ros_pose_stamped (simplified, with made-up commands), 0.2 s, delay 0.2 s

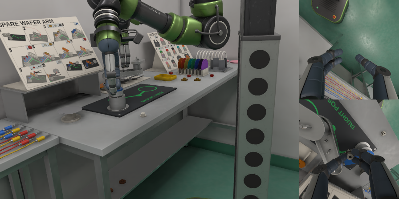R 433 -93 184, -3 6 -100, -52 85 6, 10, tips 0 -13 145, 12 14 147, -12 13 147. L 262 461 229, 0 -1 -100, -37 93 -1, 31, tips 0 25 145, 12 -24 146, -12 -24 146. Base. Camera -12 1098 403, 26 -92 -30, -97 -25 -6
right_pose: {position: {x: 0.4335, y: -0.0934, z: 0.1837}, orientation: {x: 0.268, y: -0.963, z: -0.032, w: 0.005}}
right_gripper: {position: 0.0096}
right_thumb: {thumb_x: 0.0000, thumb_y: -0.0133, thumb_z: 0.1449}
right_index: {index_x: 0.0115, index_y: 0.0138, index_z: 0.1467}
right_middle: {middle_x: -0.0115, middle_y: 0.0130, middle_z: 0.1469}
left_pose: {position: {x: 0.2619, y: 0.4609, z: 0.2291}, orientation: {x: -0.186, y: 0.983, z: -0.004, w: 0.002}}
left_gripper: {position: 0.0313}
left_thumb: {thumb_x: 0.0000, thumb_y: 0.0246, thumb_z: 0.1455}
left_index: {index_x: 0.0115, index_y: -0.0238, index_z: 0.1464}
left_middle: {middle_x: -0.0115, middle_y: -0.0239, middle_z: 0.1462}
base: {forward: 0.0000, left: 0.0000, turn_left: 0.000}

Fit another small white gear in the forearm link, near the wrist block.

right_pose: {position: {x: 0.4437, y: -0.1643, z: 0.1803}, orientation: {x: 0.191, y: -0.981, z: -0.037, w: 0.005}}
right_gripper: {position: 0.0000}
right_thumb: {thumb_x: 0.0000, thumb_y: -0.0083, thumb_z: 0.1433}
right_index: {index_x: 0.0115, index_y: 0.0095, index_z: 0.1451}
right_middle: {middle_x: -0.0115, middle_y: 0.0085, middle_z: 0.1446}
left_pose: {position: {x: 0.2618, y: 0.4607, z: 0.2293}, orientation: {x: -0.186, y: 0.983, z: -0.004, w: 0.002}}
left_gripper: {position: 0.0310}
left_thumb: {thumb_x: 0.0000, thumb_y: 0.0248, thumb_z: 0.1455}
left_index: {index_x: 0.0115, index_y: -0.0242, index_z: 0.1463}
left_middle: {middle_x: -0.0115, middle_y: -0.0246, middle_z: 0.1461}
base: {forward: 0.0000, left: 0.0001, turn_left: 0.000}
